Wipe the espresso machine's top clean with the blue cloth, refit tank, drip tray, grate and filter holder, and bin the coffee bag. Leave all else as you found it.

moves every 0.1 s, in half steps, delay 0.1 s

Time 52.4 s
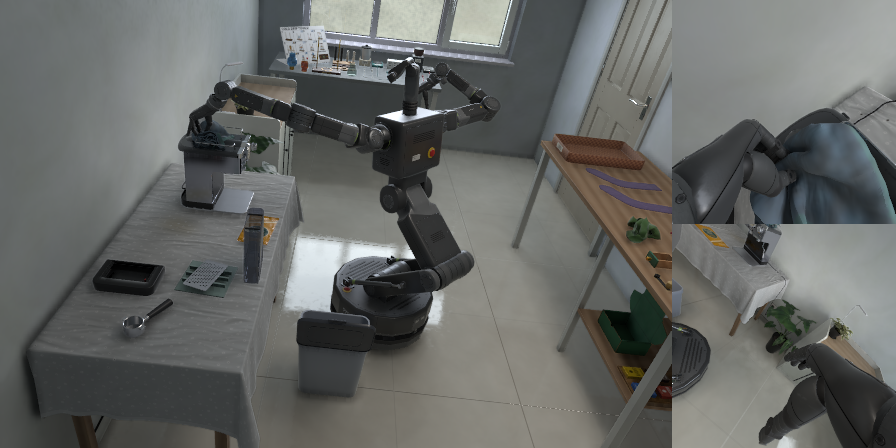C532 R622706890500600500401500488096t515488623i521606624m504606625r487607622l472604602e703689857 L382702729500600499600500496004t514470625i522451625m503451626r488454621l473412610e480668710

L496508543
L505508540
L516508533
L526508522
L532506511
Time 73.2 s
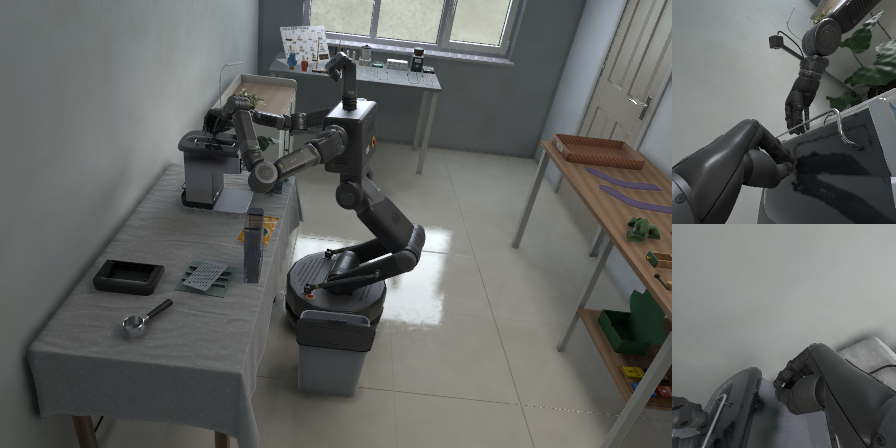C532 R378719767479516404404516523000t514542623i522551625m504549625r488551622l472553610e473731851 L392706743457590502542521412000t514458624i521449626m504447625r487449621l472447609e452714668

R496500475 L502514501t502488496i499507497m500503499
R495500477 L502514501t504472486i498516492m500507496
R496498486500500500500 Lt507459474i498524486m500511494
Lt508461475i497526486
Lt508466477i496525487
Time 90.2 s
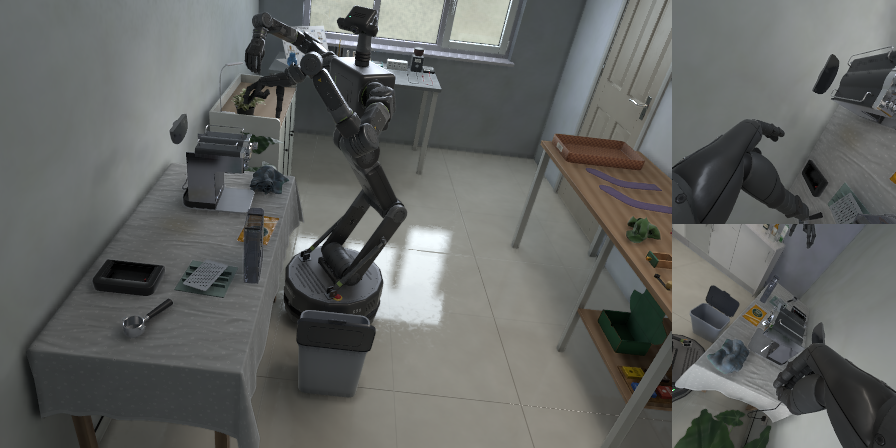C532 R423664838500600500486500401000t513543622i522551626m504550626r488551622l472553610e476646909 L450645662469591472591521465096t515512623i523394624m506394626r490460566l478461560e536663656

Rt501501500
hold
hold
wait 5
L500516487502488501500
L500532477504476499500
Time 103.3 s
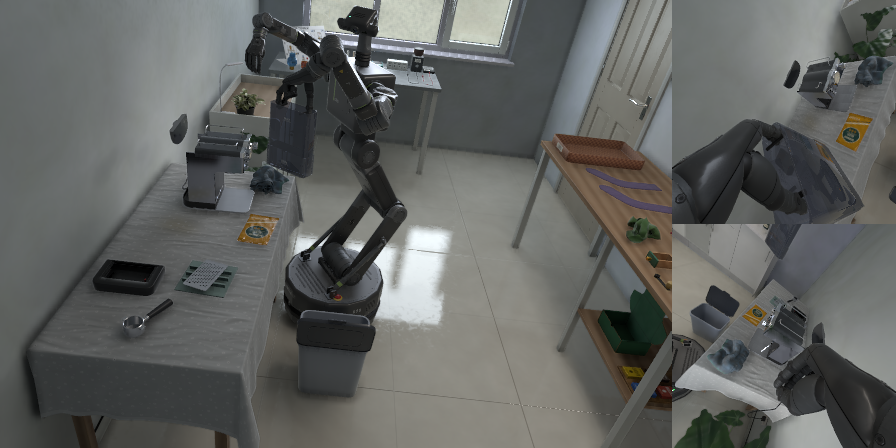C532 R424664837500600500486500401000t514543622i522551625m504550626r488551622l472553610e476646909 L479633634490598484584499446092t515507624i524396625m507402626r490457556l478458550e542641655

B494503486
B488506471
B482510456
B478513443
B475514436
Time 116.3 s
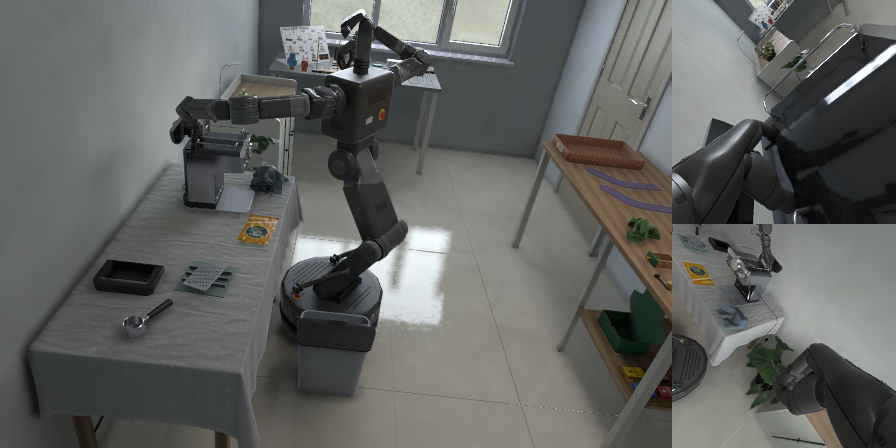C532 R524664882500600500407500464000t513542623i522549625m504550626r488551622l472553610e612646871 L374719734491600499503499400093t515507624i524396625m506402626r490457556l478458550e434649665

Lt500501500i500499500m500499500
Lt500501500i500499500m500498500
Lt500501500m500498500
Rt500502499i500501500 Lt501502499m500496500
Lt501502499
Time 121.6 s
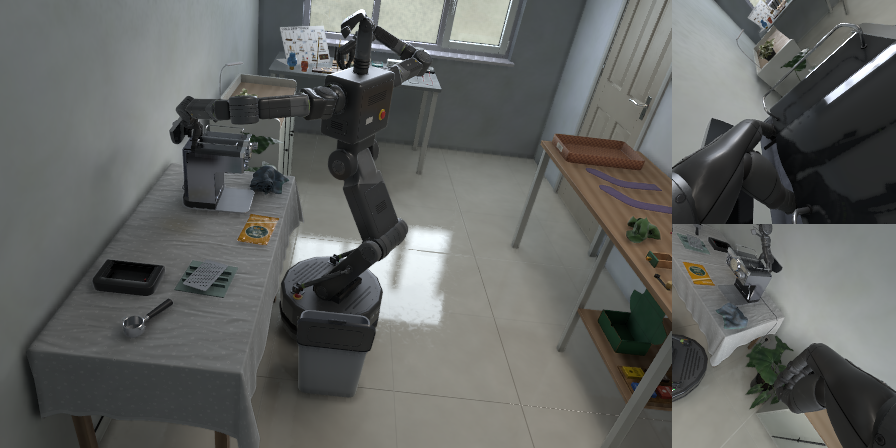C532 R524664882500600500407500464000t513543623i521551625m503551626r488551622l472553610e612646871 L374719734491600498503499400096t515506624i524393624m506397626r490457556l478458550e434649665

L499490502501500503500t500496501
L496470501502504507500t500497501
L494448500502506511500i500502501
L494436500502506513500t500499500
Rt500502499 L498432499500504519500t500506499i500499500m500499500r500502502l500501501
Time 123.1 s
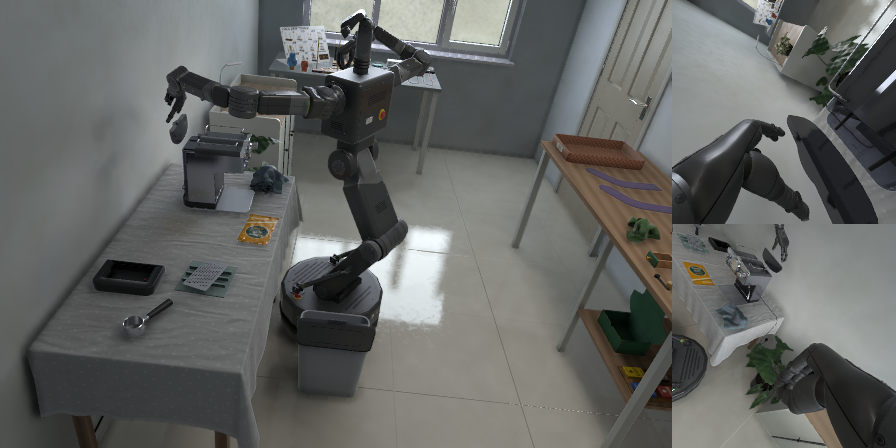C532 R524664882500600500407500464000t513543623i521551625m503551626r488551622l472553610e612646871 L350689735458591501499500400096t515512623i524394624m507394625r490459565l478461559e432644669

L492546499
L515538499
L530522498
L539510498
L545504498e520498471
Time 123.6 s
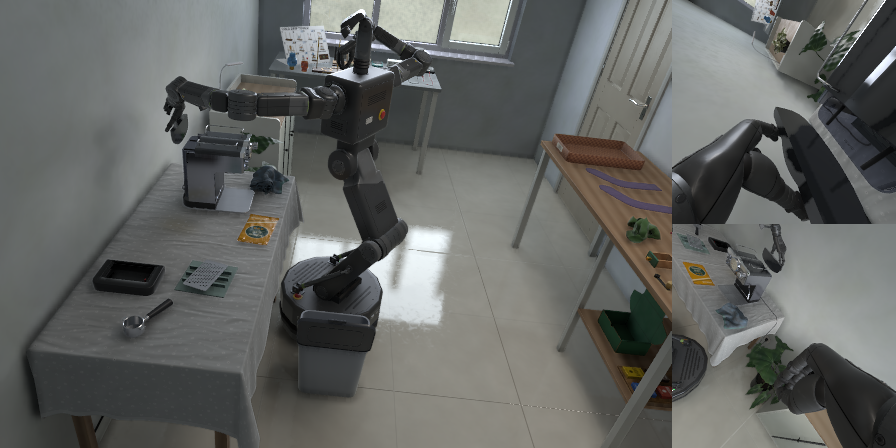C532 R524664882500600500407500464000t513543623i521551625m503551626r488551622l472553610e612646871 L353697734457591501500501400096t515512623i523394624m507394625r490459565l478461559e433647666

L545502498499500497500
L540500499499500496500
L538504500499500491500
L536508500500500483500
L534512499501500479500
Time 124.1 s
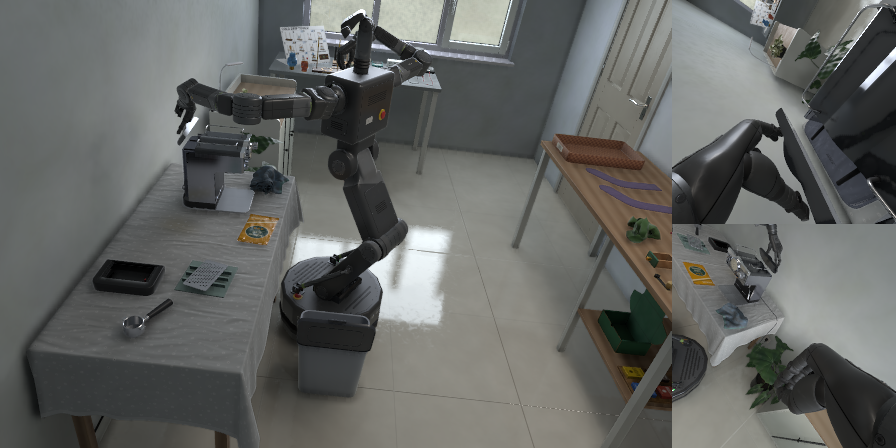C532 R524664882500600500407500464000t513543623i521551625m503551626r488551622l472553610e612646871 L364699734464593500500500400096t515512623i524394624m507394625r490459565l478461559e438647661

L534514499500502481500
L534516501499502485500
L529518502500500487500
L523520500499500489500
L517520500499500491500
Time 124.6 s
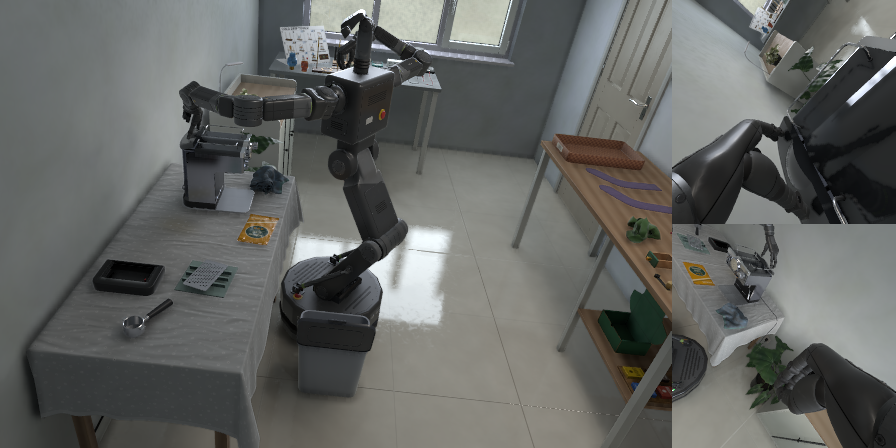C532 R524664882500600500407500464000t513543623i521551625m503551626r488551622l472553610e612646871 L373703734477597501499500400096t515512623i524394624m507394625r490459565l478461559e438648660

L513520500
L506522500
L503518499
Ri500498499 L503514499
hold
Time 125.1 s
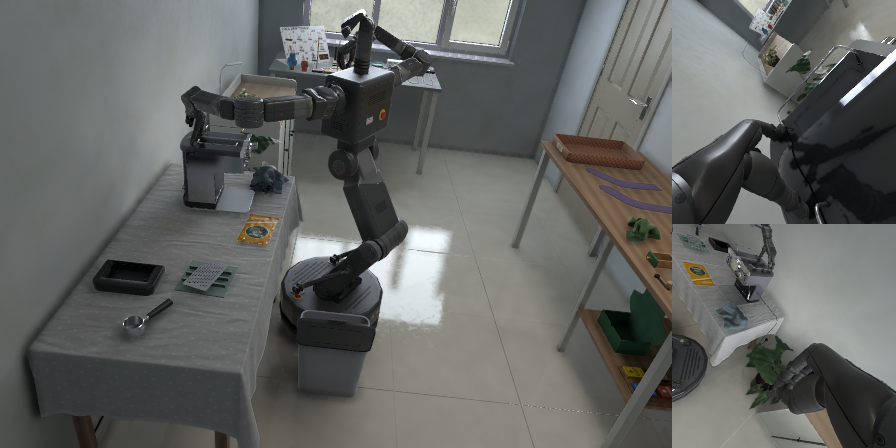C532 R524664882499600500407500464000t513543623i521551625m503551626r488551622l472553610e612646871 L375707734478598502500502400096t515512623i523394624m506393625r490459565l478461559e439649659

Ri500498500
hold
Ri500497499 L500514500
L500520500t501500500
L500524500i502501501
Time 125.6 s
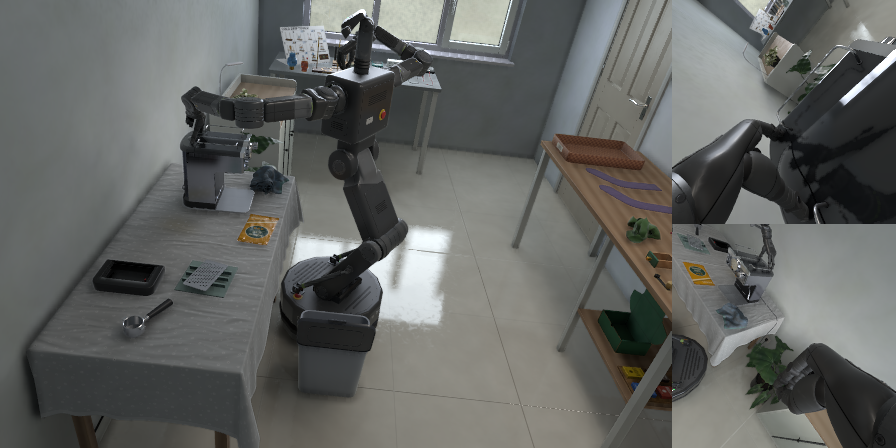C532 R524664882499600500407500464000t513543623i522550626m503551626r488551622l472553610e612646871 L375707734478598502500502400096t515512623i523394624m506393625r490459565l478461559e439649659

L498526499t501500500
L498530499i503501500m501500501
L498534499t502499500
L497536497
L497536497i503498499m501498501
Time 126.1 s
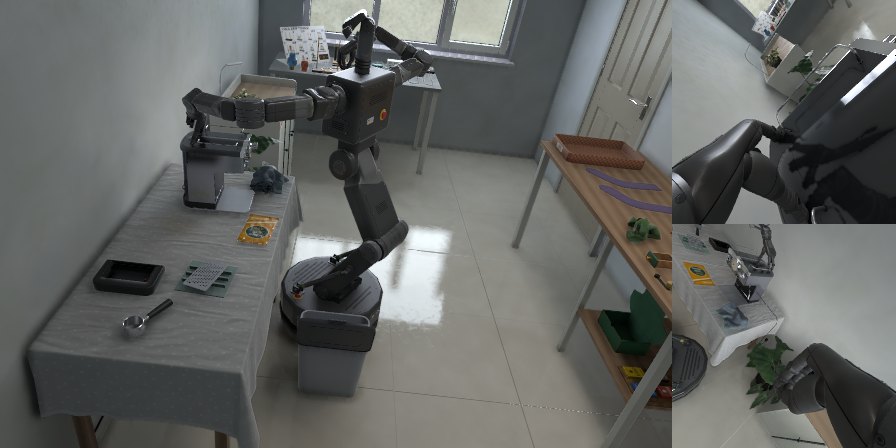C532 R525664882499600500407499464000t513543623i522551625m503551626r488551622l472553610e612646871 L375708735477597504500504400096t514514621i523397625m506396625r490459565l478461559e439650659

Lt503499500
Lt503501499i503497499m501497501
Ri499497499 Li503496499
Rt501502500 Lt503502500m501496501
Lt503501500i503496499
Lm501495501
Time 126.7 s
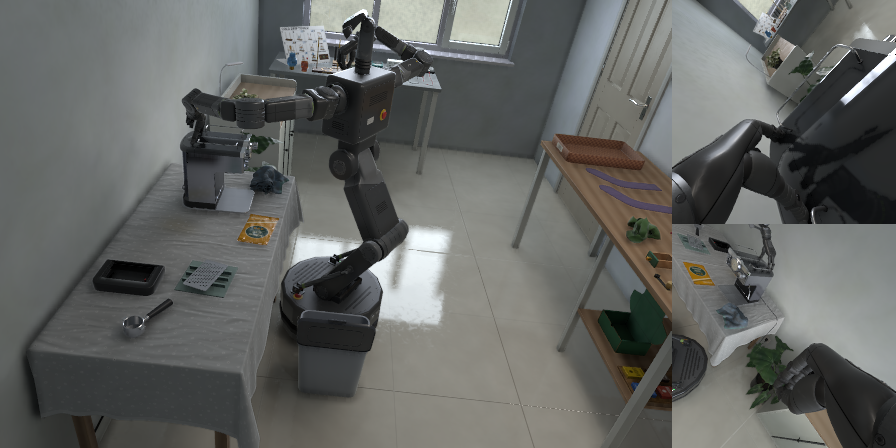C532 R525664882499600500407500464000t513543623i521551626m503551626r488551622l472553610e612646872 L375708735477597505500505400096t514515621i523395625m506395625r490459565l478461559e439650659

L498532495t503501500i503496499
L498506495489500494500
L498472495488500492500
L494442498490502492500m501500500
L494422498493502496500t499499501i499501500m500502499
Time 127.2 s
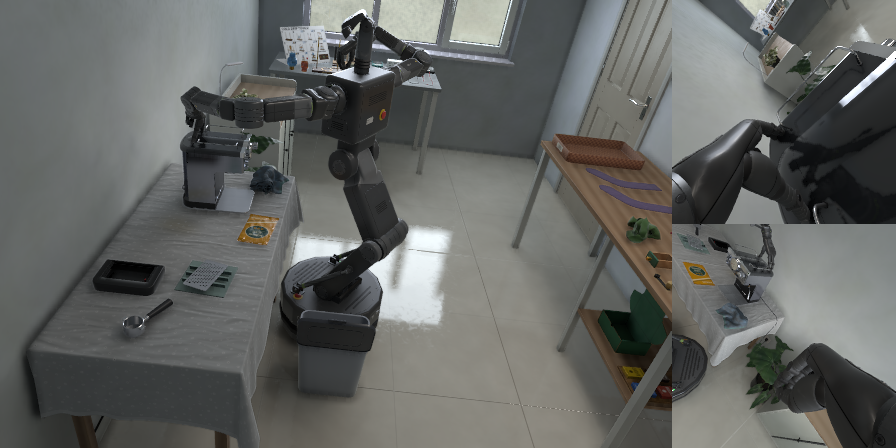C532 R524664882500600500407500464000t513543623i521551626m503551626r488551622l472553610e612646871 L374704734481598500500500400096t517515621i526392623m507390626r490459565l478461559e438648660

L499422497496500494500t498497502i498502501m499503499
L498424499496500494500i498502501
L497436501496500494500
L496454501e491478514
L496474499499500497500
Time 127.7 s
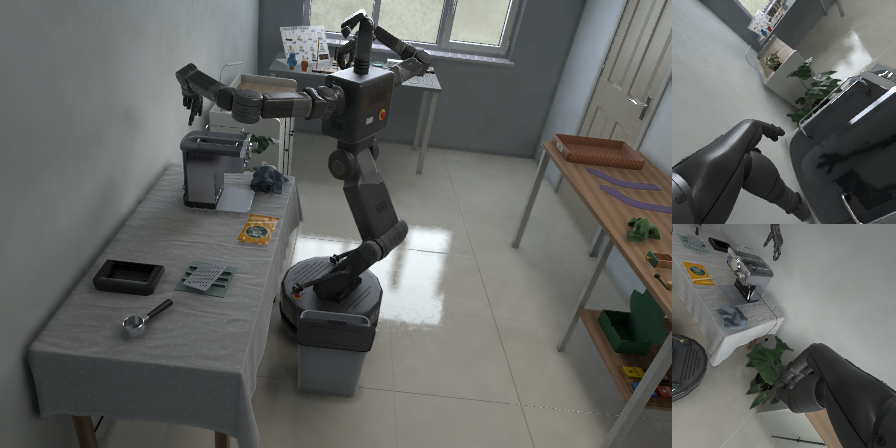C532 R524664882500600500407500464000t513543623i521551626m503551626r488551622l472553610e612646871 L374685733486599497499497400096t515512623i524394624m506394625r490459565l478461559e436643663

L498490499
hold
hold
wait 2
L497500501
L497502501
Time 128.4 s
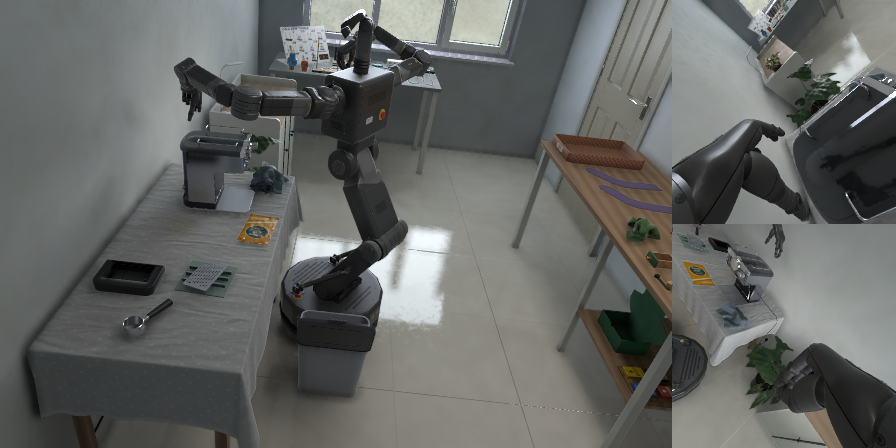C532 R524664882500600500407500464000t513543623i521551626m503551626r488551622l472553610e612646871 L374684733487599497499496400096t515512623i524394624m506394625r490459565l478461559e436643664

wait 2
Ri500498499
hold
B499499500
Rt500501499 L498498499 B495496500
L500498500 B489491499
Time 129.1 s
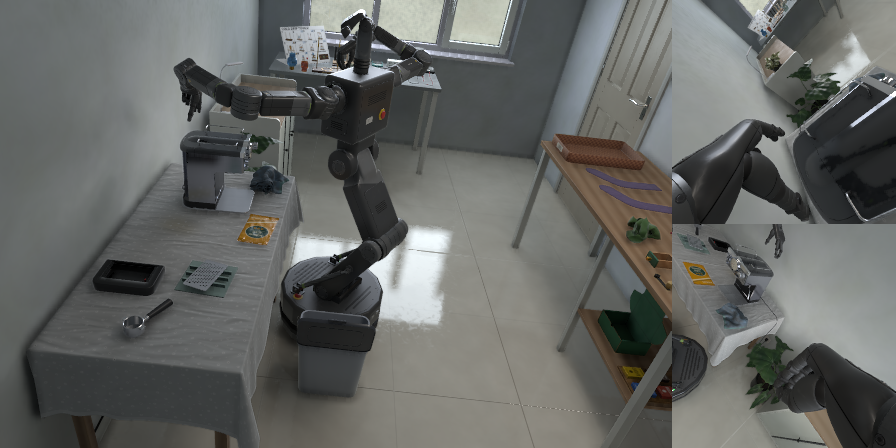C532 R524664882500600500407500464000t513543623i522551625m503551626r488551622l472553610e613646871 L374684733487599497499496400096t515512623i524394624m506394625r490459565l478461559e436643664

B482485498
B476480498
B471476498
Ri500497500 B466472497
B461468497
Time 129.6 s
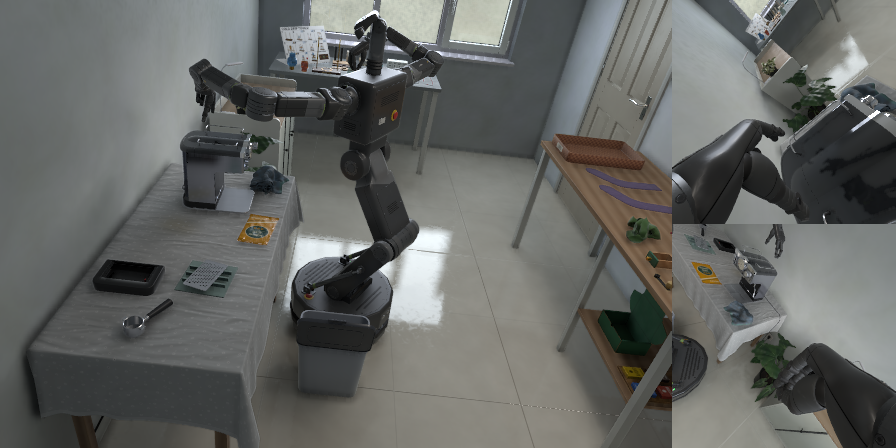C532 R544664884500600500406500465000t513542623i522551625m503551626r488551622l472553610e633646872 L392684737487599497498496400096t515512623i524394624m506394625r490459565l478461559e454643666

Rt501502500 B457464497
B453461496
B451459496
B449458496
B447456496
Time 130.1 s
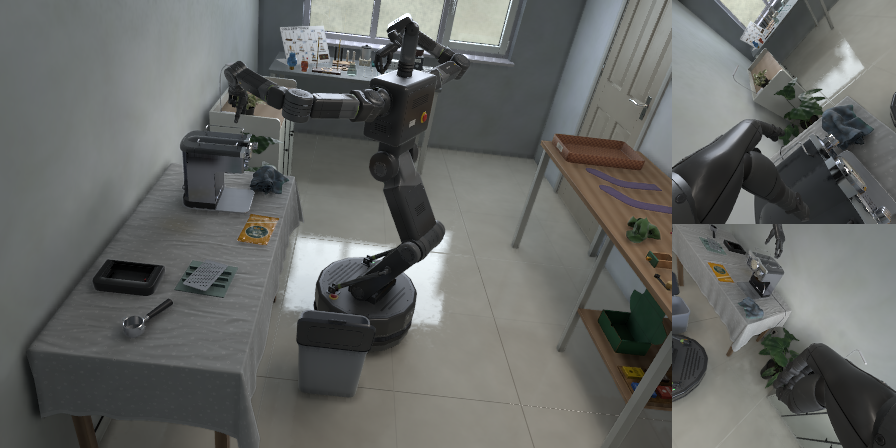C532 R579664887500600500406500466000t513543623i522550626m503551626r488551622l472553610e667646874 L425684742487599497497496400096t515512623i524394624m506394625r490459565l478461559e486643671

Ri499497499 B446456496
B445455496
B447456496
B448456495
B450459496
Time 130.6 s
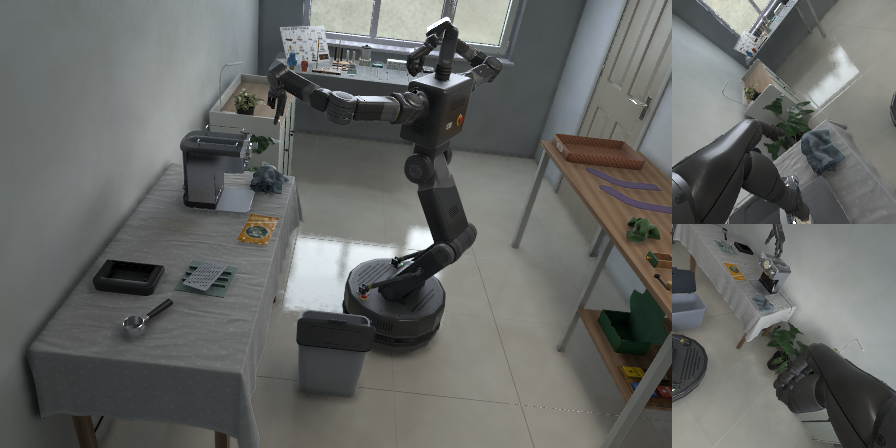C532 R620664890500600500405500468000t513542623i521550626m503551626r488551622l472553610e707646876 L463684747486599497495496400096t515512623i524394624m506394625r490459565l478461559e523643675

B453461496
B456464497
B461468497
B466472497
B470475497
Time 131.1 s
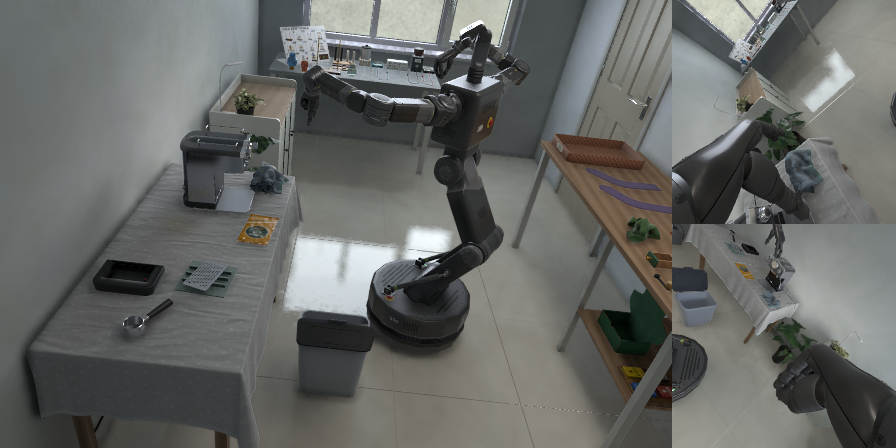C532 R652664892499600500405499469000t513542623i521550626m503551626r488551622l472553610e738646876 L493683751486599497494496400096t515512623i524394624m506394625r490459565l478461559e552643678

B476480498
B481484499
B488490499
B494495499
Ri500498499 B498500500
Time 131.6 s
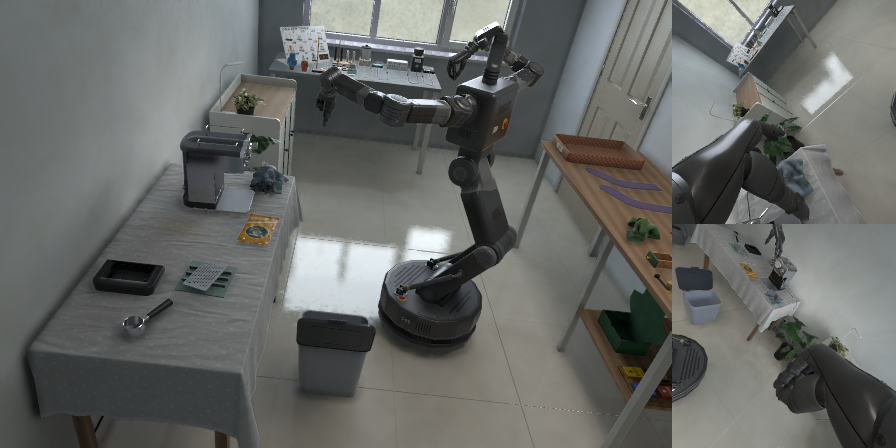C532 R664664893499600500405499470000t513542623i521550626m503551626r488551622l472553610e751646877 L505683753486599497493496400096t515512623i524394624m506394625r490459565l478461559e563643680

B497504500
B494509499
B490513498
B486517498
B483520498
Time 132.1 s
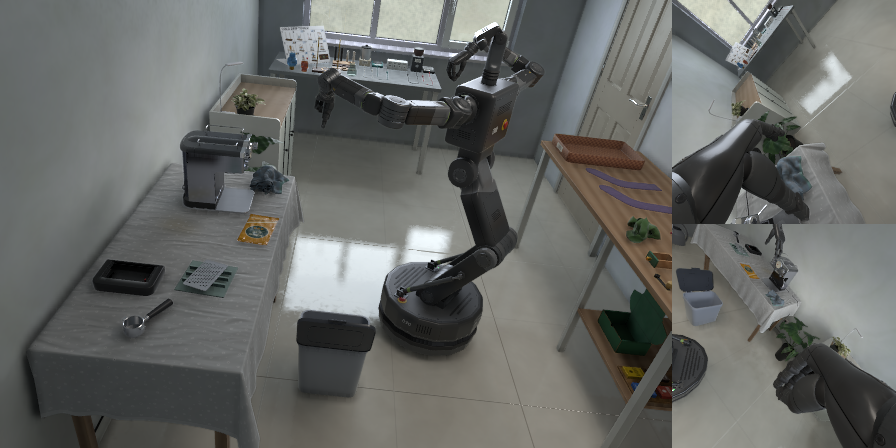C532 R663665887500600500405500470000t513543623i522551625m503551626r488551622l472553610e751646869 L504684747486599497493496400096t515512623i524394624m506394625r490459565l478461559e562643673

B480524498
B477528498
B475532497
B472535496
Ri499497499 B469538496
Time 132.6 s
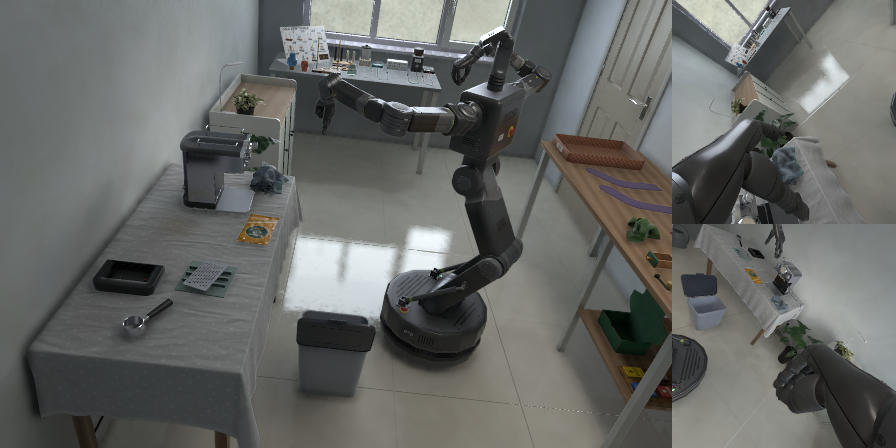C532 R665664866500600500404500471000t513543623i522551625m503551626r488551622l472553610e753646848 L504684728486599497492496400096t515512623i524394624m506394625r490459565l478461559e562643654

B467541496
B464545496
B463547496
B460550495
B459552495
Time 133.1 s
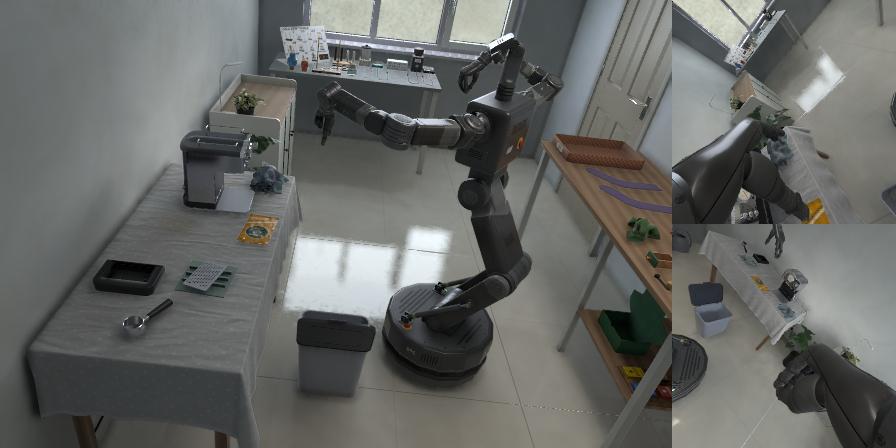C532 R668665834500600500404500472000t513543623i521551626m503551626r488551622l472553610e755646814 L505684699486599498490496401096t515512623i524394624m506394625r490459565l478461559e561643623

B458552495
B456555495
B456555494
B456556494
B455557494
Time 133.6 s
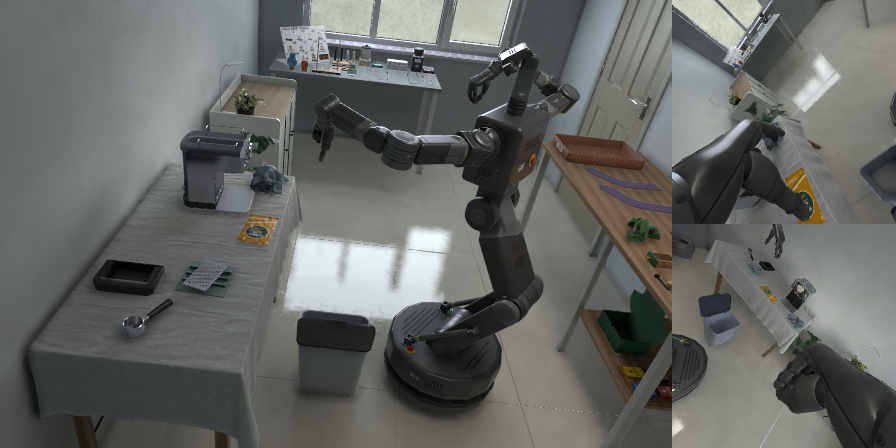C532 R670664795500600500403500474000t513543623i521551626m503551626r488551622l472553610e757646774 L504684663486599498488496401096t515512623i524394624m506394625r490459565l478461559e559643587

B455557495
B454557495
B454557494
Rt500502499 B454557494
B455556495
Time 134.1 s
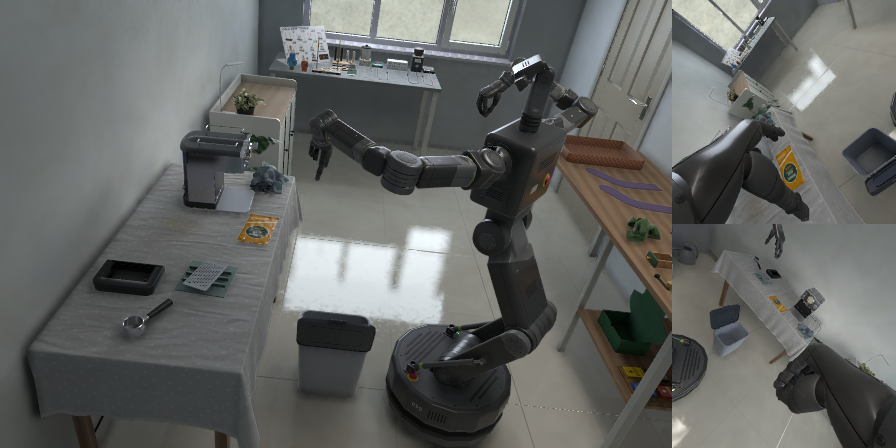C532 R672664754500600500403500477000t513543623i521551626m503551626r488551622l472553610e758646732 L503684626486599498486496401096t515512623i524394624m506394625r490459565l478461559e556643550

Ri500498499 B456556495
B458553495
B459551495
B461549495
B462547495
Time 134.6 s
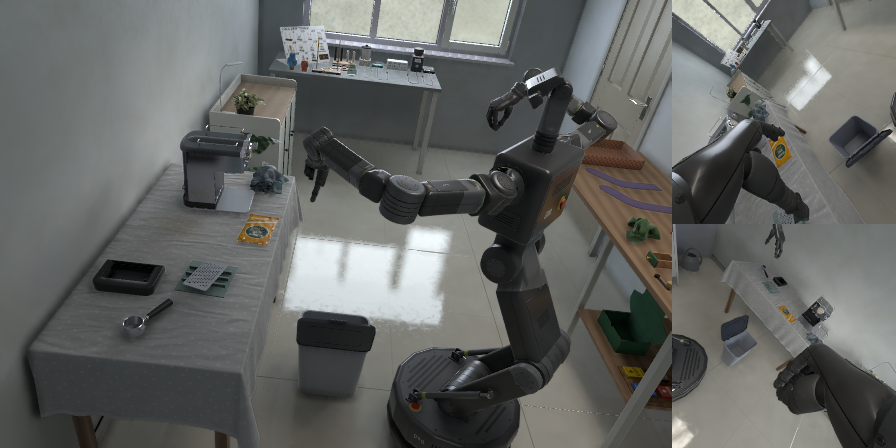C532 R672664717500600500402500478000t513543623i522551625m503551626r488551622l472553610e758646693 L501684592486599499484497401096t515512623i524394624m506394625r490459565l478461559e552643514

B464544495
B466542496
B470539496
Ri500497500 B472536497
B474532497
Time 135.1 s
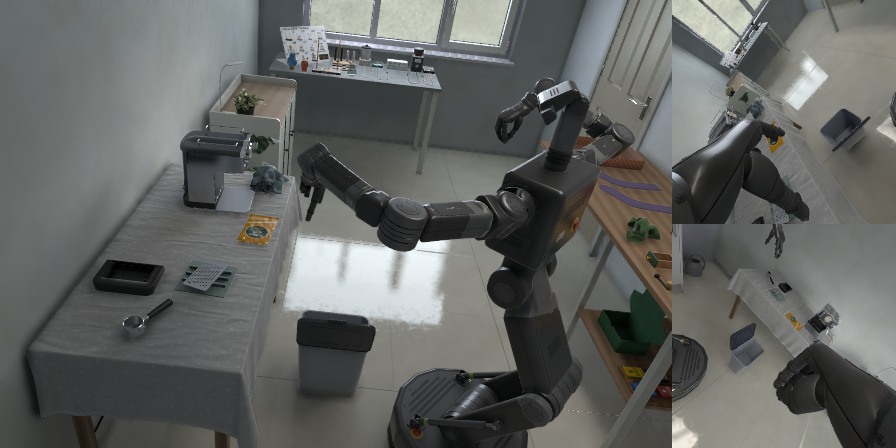C532 R672664690500600501402500480000t513543623i522551625m503551626r488551622l472553610e757646668 L499684568486599499483497402096t515512623i524394624m506394625r490459565l478461559e549643492

Ri499497499 B477528497
Rt501502500 B480525497
B483521498
B486517499
B490513499
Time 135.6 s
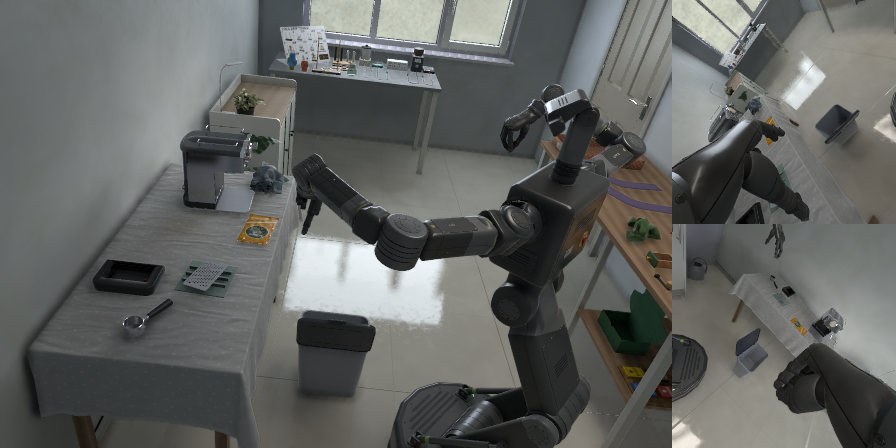C532 R672664671500600501402500481000t513542623i521550625m503551626r488551622l472553610e757646645 L497684550486599499482497402096t515512623i524394624m506394625r490459565l478461559e547643472

B493509499
B496505499
hold
hold
hold
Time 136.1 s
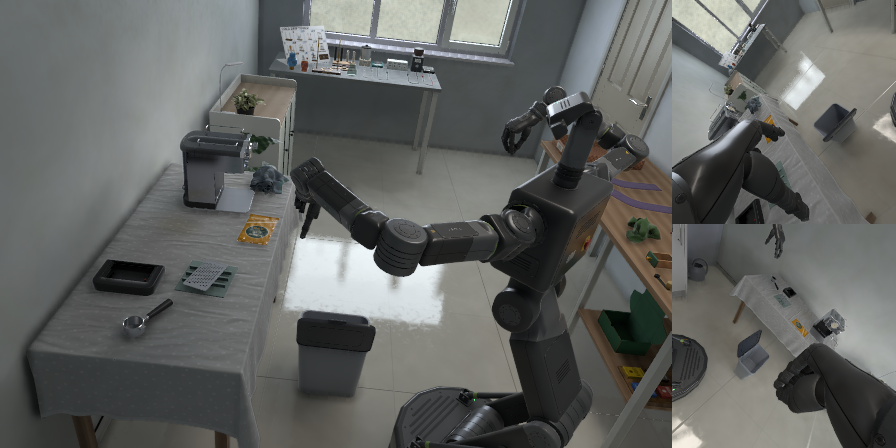C532 R671664668500600500402500481000t513542623i521550625m503551626r488551622l472553610e757646642 L497684548486599499481496402096t515512623i524394624m506394625r490459565l478461559e546643469

hold
hold
hold
B501501500
B504504500
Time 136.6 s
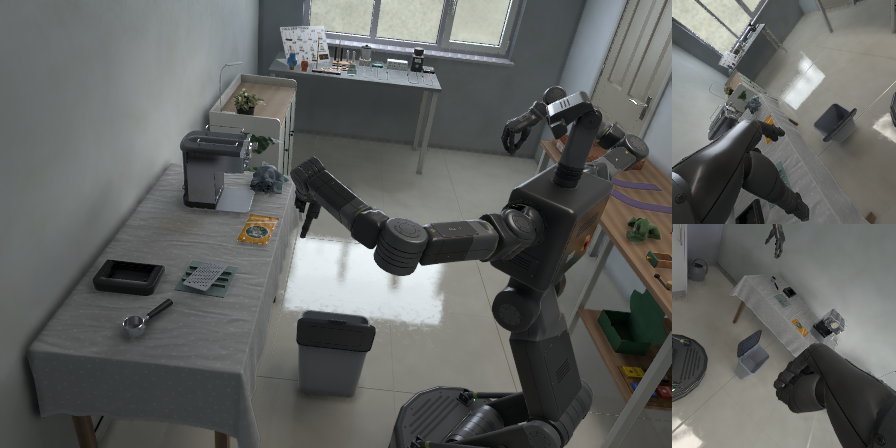C532 R671664668500600500402500481000t513542623i521550625m503551626r488551622l472553610e756646642 L497684548486599499481496402096t515512623i524394624m506394625r490459565l478461559e546643469

B510510499
B516516498
B521521498
B526525498
B531530498
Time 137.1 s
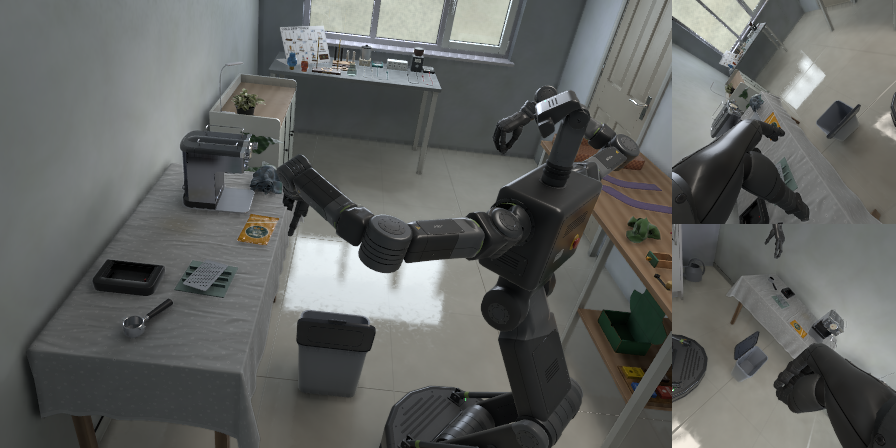C532 R659664668499600500402500482000t513542623i521550625m503551626r488551622l472553610e743646642 L484684549486599499481496402096t515512623i524394624m506394625r490459565l478461559e532643469

B535534497
B539538496
B542541496
B545544497
B548546496
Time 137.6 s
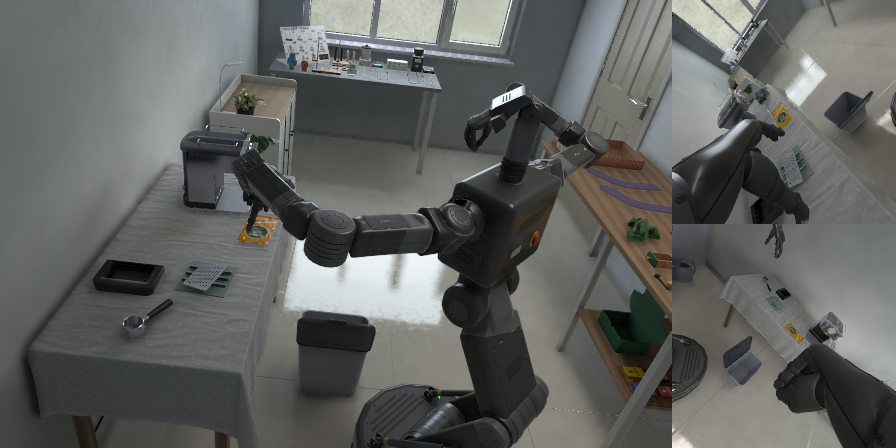C532 R630664668499600500401500483000t513542623i521550625m503551626r488551622l472553610e714646640 L454684551486599499480496402096t515512623i524394624m506394625r490459565l478461559e501643471

Ri500498500 B549547496
Rt500502499 B550549496
B551550496
B551549495
B551549495
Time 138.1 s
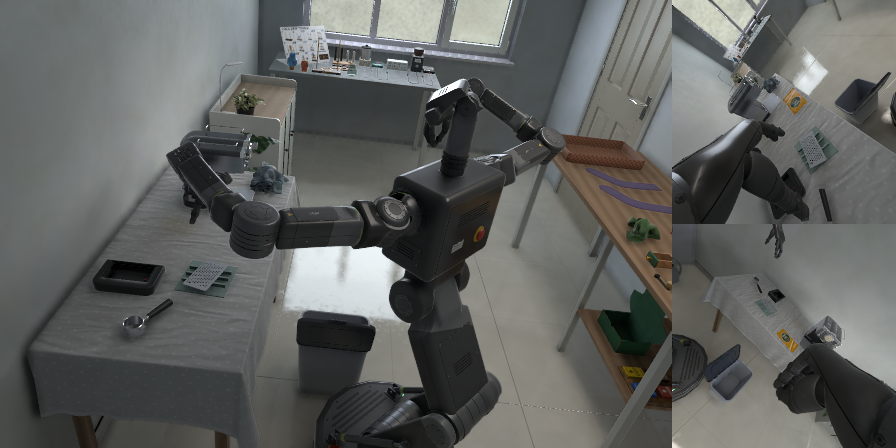C532 R594664668500600500401500484000t513543623i521551626m503551626r488551622l472553610e677646639 L415684555486599500478496403096t515512623i524394624m506394625r490459565l478461559e461643473

B548547496
Rt501502499 B546545496
B543542496
B540539497
Ri500497499 B538537497
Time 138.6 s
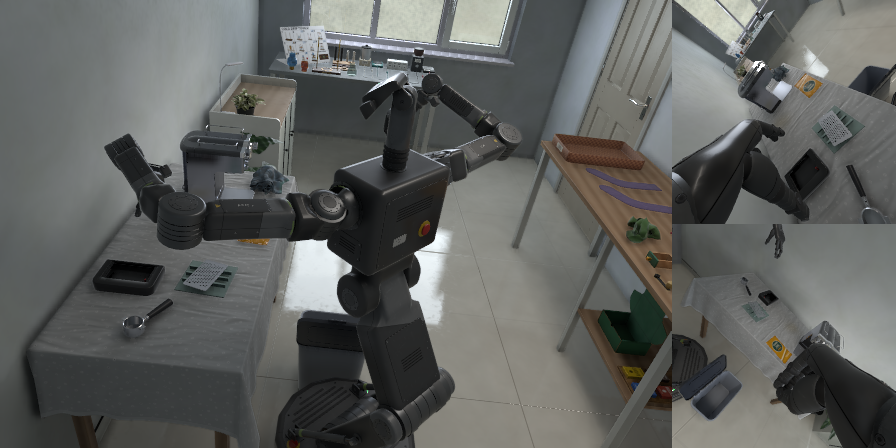C532 R560664669500600500401500486000t513542623i521551626m503551626r488551622l472553610e644646639 L380684558486599500476496403096t515512623i524394624m506394625r490459565l478461559e426643476

B533532497
B529528497
B524524498
B519518499
B513513499
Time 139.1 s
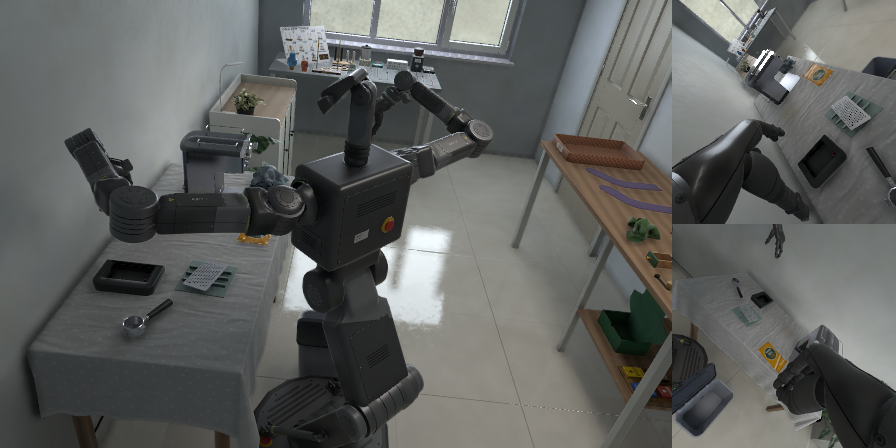C532 R540664670500600500401500487000t513542623i522550626m503551626r488551622l472553610e624646639 L359684561486599500476496403096t515512623i524394624m506394625r490459565l478461559e404643478

B507507499
B503503500
hold
hold
hold
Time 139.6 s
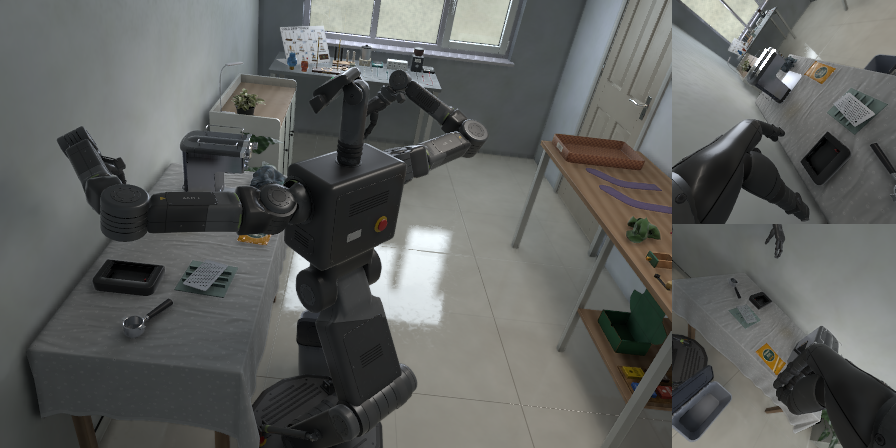C532 R538664670500600500401500487000t513542623i522550626m503551626r488551622l472553610e621646639 L357684561486599500476496403096t515512623i524394624m506394625r490459565l478461559e401643479

hold
Rt501503500 L494528504499498497500t500497501i500501500m500501500
L492556510499496497500t500492501i500507501m500507500
L491578514499494497500t500487501i500512501m500512500
L492588516497492497500t500488500i500514500m500512500
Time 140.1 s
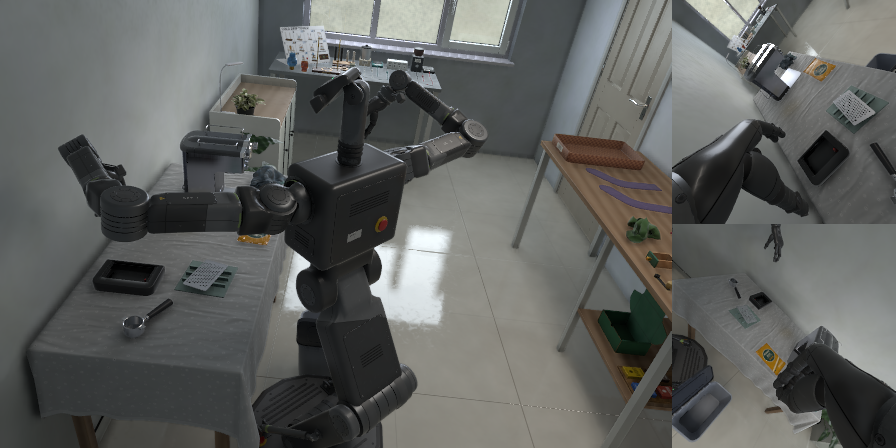C532 R538664670500600500401500487000t513543623i522550626m503551626r488551622l472553610e621646639 L356694563488599499478496403087t515504625i524402625m506401625r490459565l478461559e400645480

L492596518498492495500t500489500i500512500m500512500
L490596518498492495500t500488500i500512500m500512500e487514532
L490596518498494495500t500492500i500506500m500512500e485516537
L490594518499492497500t500494500i500505500m500505500e485524537
L490596516499492497500t500499500i500501500m501500500e486530542
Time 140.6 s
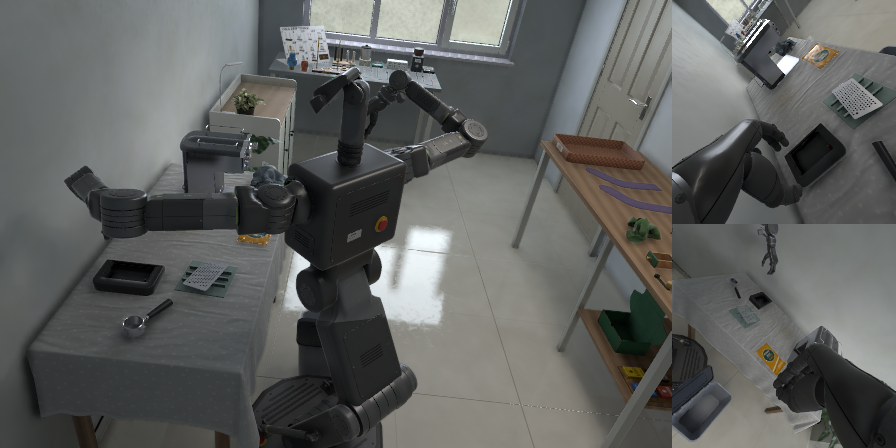C532 R538664670500600500401500487000t513543624i522550626m503551626r488551622l472553610e621646639 L353717567492600495484494402057t515489624i524417625m506418625r490459565l478461559e397648487

L490596516498492495500t500492500i499505500m500502500r500500499l501500499e489532545
L490596516498492495500t500499500i500501500m500502500r500500501l501500500
L490596518499492497500t500494500i500504500m500504500r500501500
L490594516499494497500t500502500i500499500m500501500r500500501
L490588516497494497500
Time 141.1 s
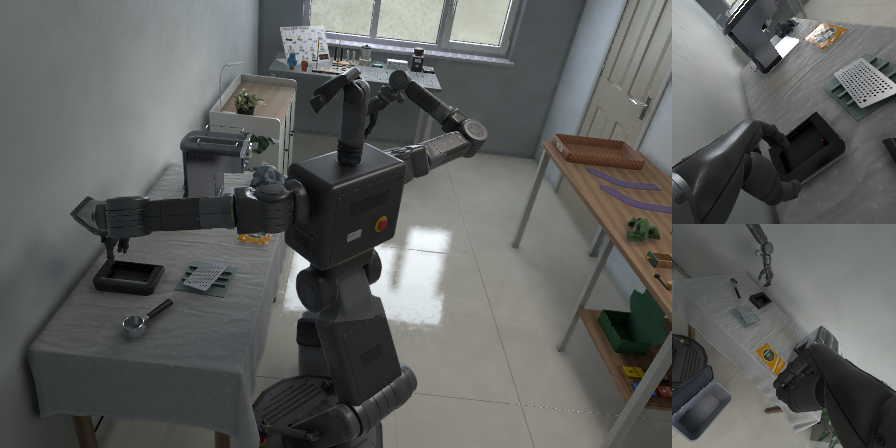C532 R538664671500600500401500487000t513543624i522550626m503551626r488551622l472553610e621646639 L351744571497600493491493401048t515484624i524421625m506420625r490460566l479461559e394659499

L494572513499494497500m500499500
L497552509499496497500e505530535
L496528505e506518521
L497510503
hold
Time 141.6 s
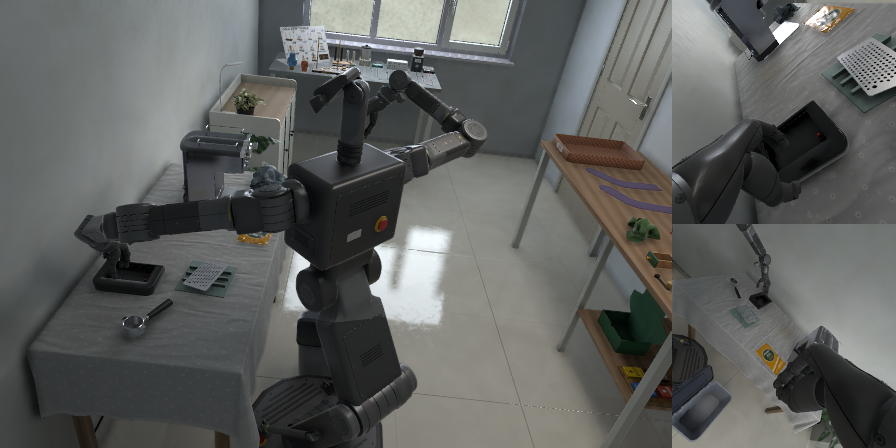C532 R538664671500600500401500487000t513543624i522550626m503551626r488551622l472553610e621646639 L349759574500600491494491401051t515486624i523420625m506420625r490460566l479461559e395670510

L501500498
hold
hold
L500498500
L500498500500498500500
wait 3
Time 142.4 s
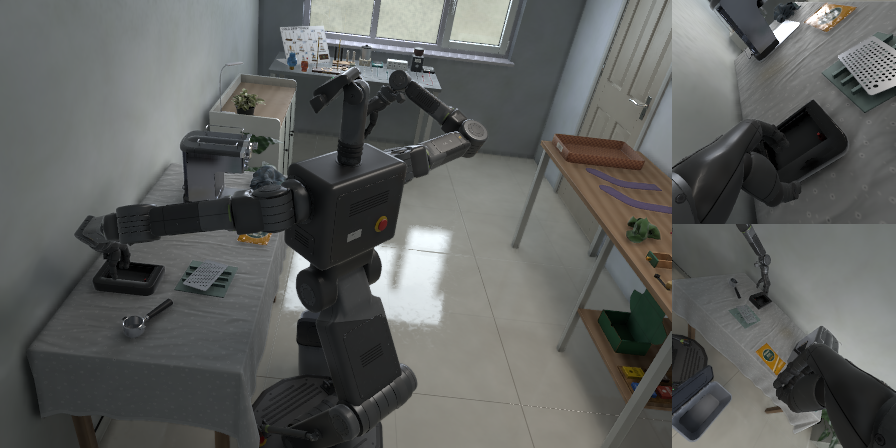C532 R538664671500600500401500487000t513543624i522550626m503551626r488551622l472553610e621646639 L349759574500600491495491401051t515486624i523420625m506420625r490460566l479461559e395670510

hold
hold
L501498498
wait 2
Rt500502499i499498499
hold
L501508498
Rt501502499 L503526497
L505540498
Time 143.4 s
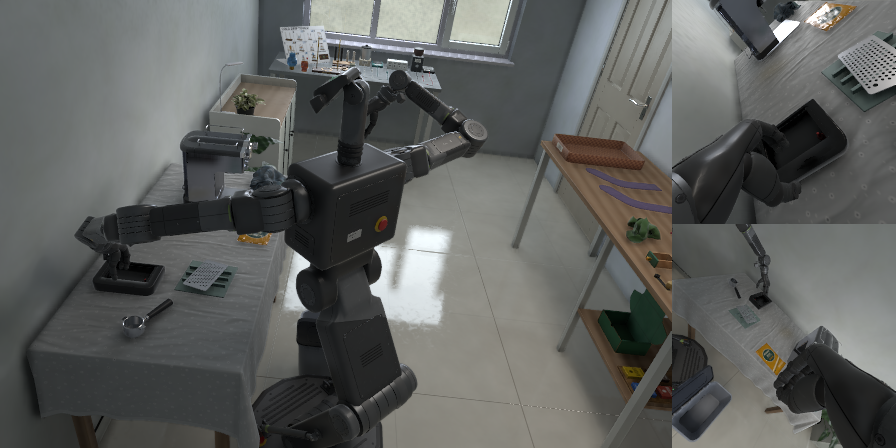C532 R538664671500600500401500487000t513543623i521550625m503551626r488551622l472553610e621646639 L350761573500600491495491401051t515486624i523420625m506420625r490460566l479461559e395672511

L507546498
L504538499502500501500
L503530499
L500524500
L500524500
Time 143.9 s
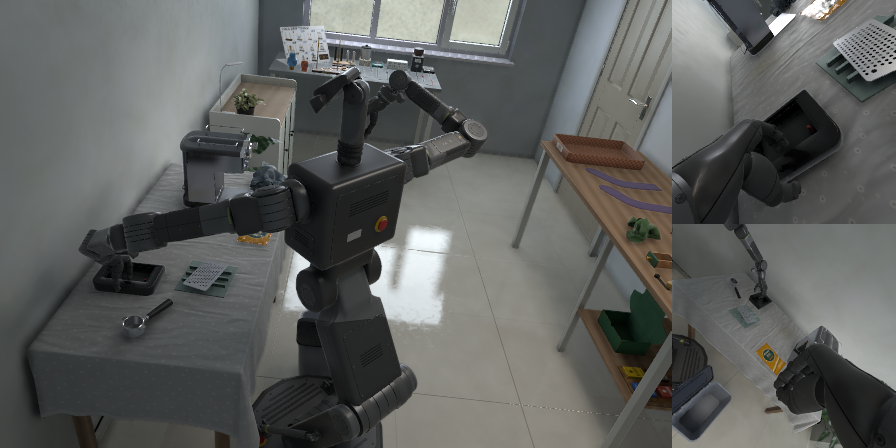C532 R538664671500600500401500487000t513542623i521550625m503551626r488551622l472553610e621646639 L350771573500600492495492400051t515486624i523420625m506420625r490460566l479461559e397680514

L501518498e508522507
L501508498e504514499
hold
hold
hold
Lt500494500i500506500m500506500
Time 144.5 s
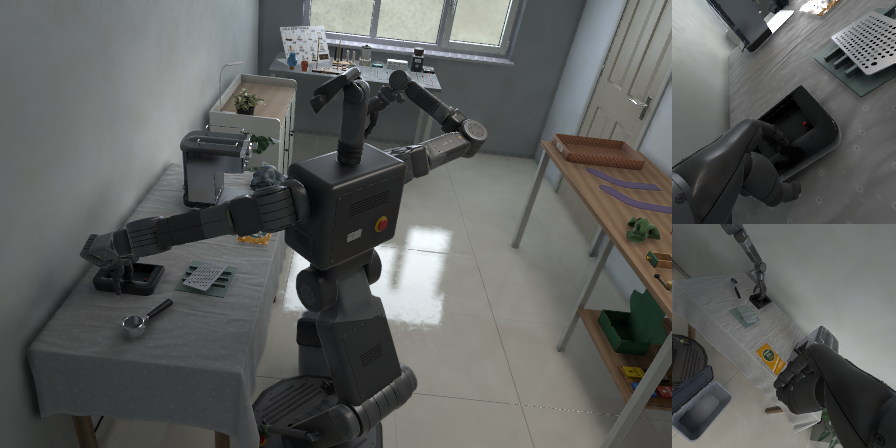C532 R538664671500600500401500487000t513542623i521550625m503551626r488551622l472553610e621646639 L351774573500600492495492400051t515486624i523420625m506420625r490460566l479461559e398683515

Lt500489500i500511500m500511500
Lt500488500i500512500m500512500
Lt500489500i500512500m500512500
Lt500489500i500512500m500512500
Lt500491500i500505500m500505500
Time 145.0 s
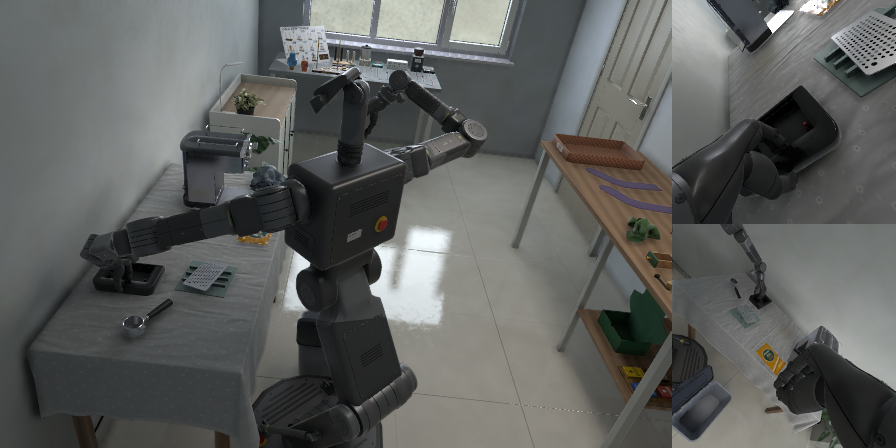C532 R538664671500600500401500487000t513542623i521550625m503551626r488551622l472553610e621646639 L350774573500600492495492400021t515472625i524435626m506437626r490460566l479461559e398683515

Lt500499499m500502499
Lt501492497i499506498m500502498r500500499
Lt502484495i498510497m499507497r500500497l500500497
Lt502478493i498512496m499508497
Lr500500497
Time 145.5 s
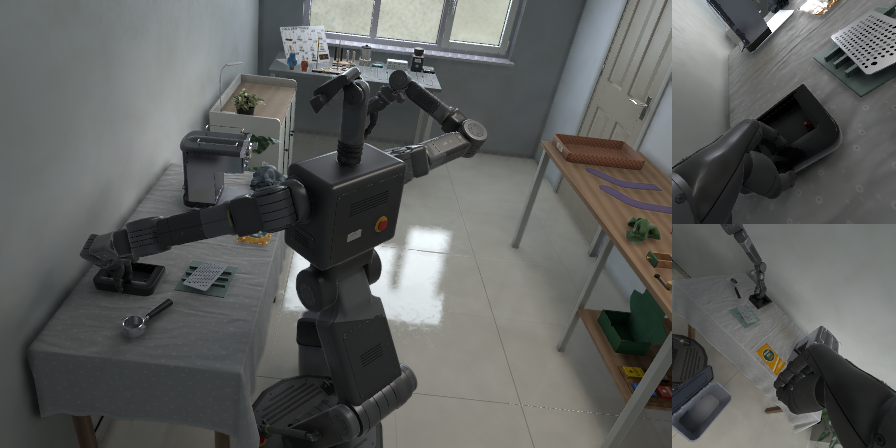C532 R538664671500600500401500487000t513542623i521550625m503551626r488551622l472553610e621646639 L350774573500600492495492400015t515469624i523437625m506442624r490460564l479460557e398683515

Lt503479493i499512496m500506498r500500497l501500498
Li499511497l501499498
Lr500500497l500499498
Lm500505498r500500497l500500498
L500488500
